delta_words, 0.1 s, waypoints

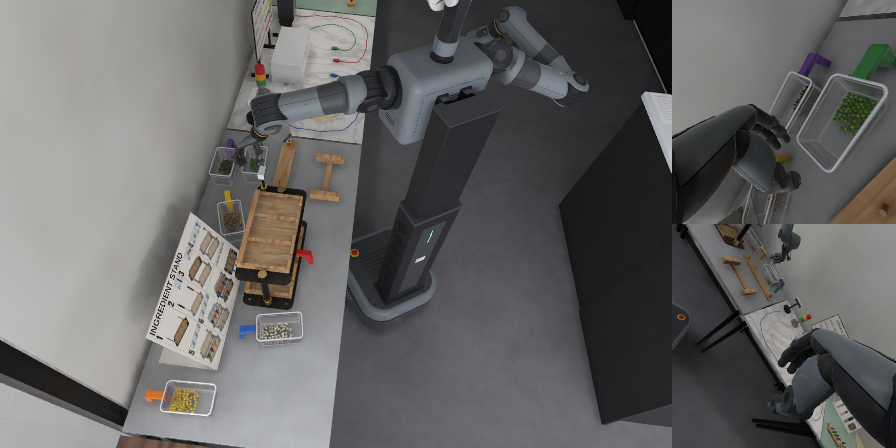R 579 1081 1522, -3 95 31, -99 0 -11, 44, tips 16 16 124, 26 77 125, 6 77 124, -13 41 66. L -271 1326 1141, 6 93 -37, 95 -16 -25, 44, tips 17 -16 123, 26 -76 125, 6 -77 125, -15 -77 121. Base. Camera 1462, 4 84 55, 100 -5 0

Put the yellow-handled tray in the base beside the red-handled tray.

R right 0 close 1t500500500r500500500 L left 53 down 3 near 42 tipnear 1 ccw 13 open 1t500500500i500500500m500500500r500500500 B501500499
